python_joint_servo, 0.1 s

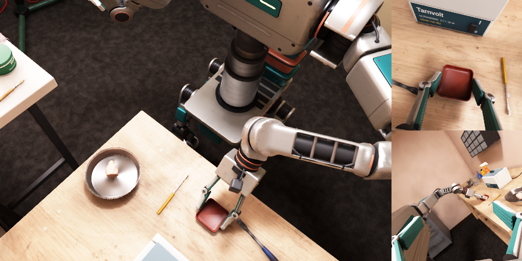R joints 28 30 31 135 -95 108 -25, 375 -240 1183, 21 97 -7, 89 -22 -40, 144. L joints 91 56 -90 121 -153 89 44, 616 279 905, 57 0 -82, 0 -100 0, 69. Torso joints 240. Camera 842 351 1744, -40 -28 -87, -63 77 5
right.servo_j([0.489, 0.531, 0.548, 2.353, -1.653, 1.877, -0.432])
right.gripper.move(0.144)
left.servo_j([1.583, 0.973, -1.574, 2.119, -2.676, 1.555, 0.777])
left.gripper.move(0.069)
torso.move(0.240)

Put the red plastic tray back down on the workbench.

left.gripper.move(0.100)
